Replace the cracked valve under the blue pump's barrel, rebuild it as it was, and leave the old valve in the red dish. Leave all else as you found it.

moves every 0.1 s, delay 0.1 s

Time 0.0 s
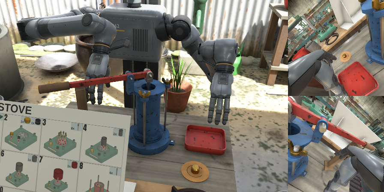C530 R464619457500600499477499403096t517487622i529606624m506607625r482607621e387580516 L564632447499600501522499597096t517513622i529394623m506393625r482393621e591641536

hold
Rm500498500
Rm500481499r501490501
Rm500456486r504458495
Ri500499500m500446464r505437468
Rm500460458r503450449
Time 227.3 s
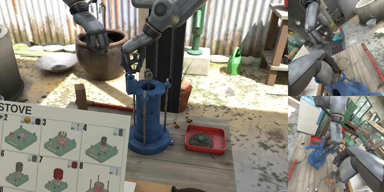C530 R461585471501600500569500428023t517527624i525567625m506567624r487541566e397523563 L493599464500600500599500515008t516469624i524444625m506444625r486457557e587497479

hold
L500502499
L499503498500500499500e491495501
L499504499500500498500e489494501
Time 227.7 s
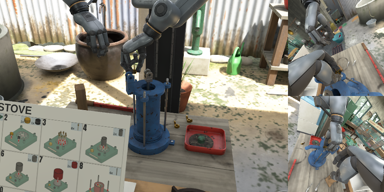C530 R461585471501600500569500428023t517527624i525567625m506567624r487541566e397523563 L493600464500600500599500515008t516469624i524444625m506444625r486457557e587497479

L499503499e494498500
L499504499e499504498
L500505500
L501505500
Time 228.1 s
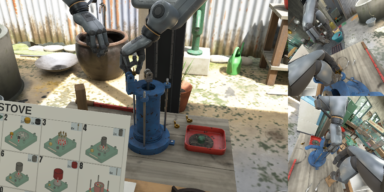C530 R461585471501600500569500428023t517527624i525567625m506567624r487541566e397523563 L493601464502600500599498515008t516469624i524444625m506444625r486457557e584496479

L501505500
L500505500
L500505500
L500505500
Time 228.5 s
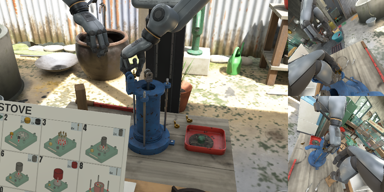C530 R461585471501600500569500428023t517527624i525567625m506567624r487541566e397523563 L493604464502600500599498515008t516469624i524444625m506444625r486457557e585499478

L500505500
hold
L500500500t503481494m500507497
Lt503480493
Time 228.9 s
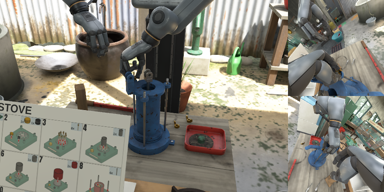C530 R461585471501600500569500428023t517527624i525567625m506567624r487541566e397523563 L493605464502600500599498515008t516469624i524444625m506444624r486457557e585501478

hold
Lm500508496
L500500500
hold
Lt502483495i499509497m500507497
Lt501493498i500504499m500503499
L500499501t500501500i500499500m500499500
Lt500501500m500499500
Lt500501500i500498500m500498500
Lt500502500i500498500m500498500
L500498500t500504500i500495500m500495500
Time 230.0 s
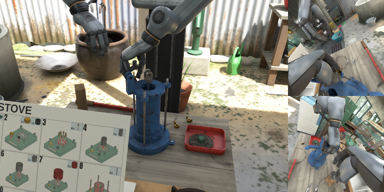C530 R461585471501600500569500428023t517527624i525567625m506567624r487541566e397523563 L493605464502600500599498515013t516471624i525441625m506442625r486457557e585501478

L501489501t501508499i501489499m500487499r500501504
L503477502500499500500i501489499m500488499r500503506
L511474510500496500500t500503500r500502507
L521480520500493500500i500497500m500498500r500501505
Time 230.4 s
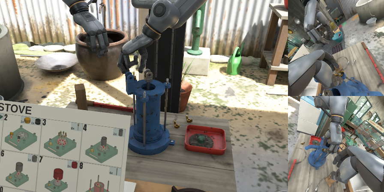C530 R461585471501600500569500428023t517527624i525567625m506567624r487541566e397523563 L494599464502600500599498516032t517478623i526431624m506429624r487459561e586496479

L532496523500492501500r500500504
L539514522500493501500t500499500
L540527519500495501500
L538532517500496500500
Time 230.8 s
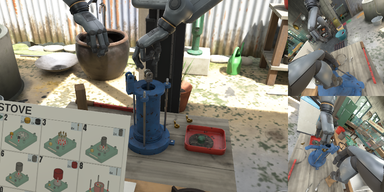C530 R461585471501600500569500428023t517527624i525567625m506567624r487541566e397523563 L508599474501600500596499527033t516478624i526429624m506429624r487460566e605502483

L536536514500496500500
L534539511500494500500
L531543506500492501500
L527546501500490501500
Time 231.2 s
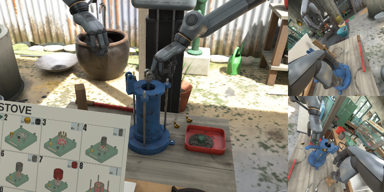C530 R461585471501600500569500428023t517527624i525567625m506567624r487541566e397523563 L523616479501600500594499534032t516478624i526429624m506429624r487460566e621518489

L522548496500488500500e512540514
L517549492500486500500e505541512
L513549490500485501500e502543513
L511548489500485501500
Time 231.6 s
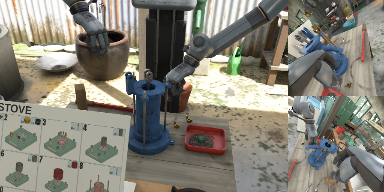C530 R461585471501600500569500428023t517527624i525567625m506567624r487541566e397523563 L533637478501600500586499551032t516477624i526429624m506429624r487460566e627536496

L510542490500487501500
L509535492500489500500
L506526494499492500500
L504519495499494500500
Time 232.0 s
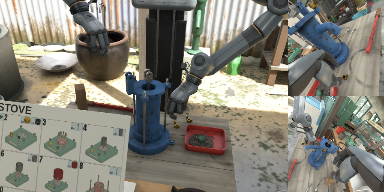C530 R461585471500600500569500428023t517527624i525567625m506567624r487541566e397523563 L537654474500600501575499566032t516477624i526429624m506429624r487460566e627552502

L502511497
L501504499500499500500
hold
hold
hold
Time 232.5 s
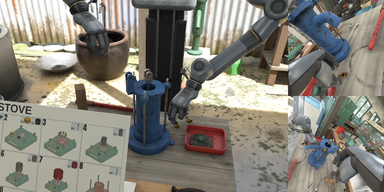C530 R461585471501600500569500428023t517527624i525567625m506567624r487541566e397523563 L538658473500600500572500569032t516477624i526429624m506429624r487460566e626557504

L499510503500498500500
L499519505499497500500
L499520504499498500500
L500516501e494510503
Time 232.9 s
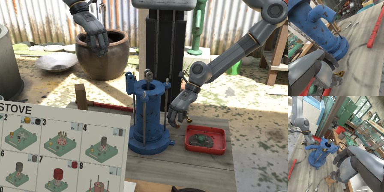C530 R461585471501600500569500428023t517527624i525567625m506567624r487541566e397523563 L537664474500600500570500571032t516477624i526429624m506429624r487460566e625561506

L500509500
hold
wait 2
Lt500495500i500504500m500504500
hold
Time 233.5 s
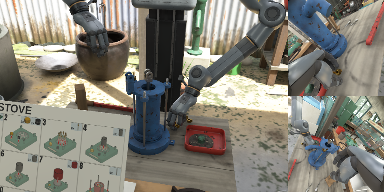C530 R461585471501600500569500428023t517527624i525567625m506567624r487541566e397523563 L537667474500600500570500571032t516477624i526429624m506429624r487460566e623564507

Lt500495500i500504500m500504500
Lt500496500i500504500m500504500
Lt500496500i500504500m500504500
Lt500496500i500504500m500504500
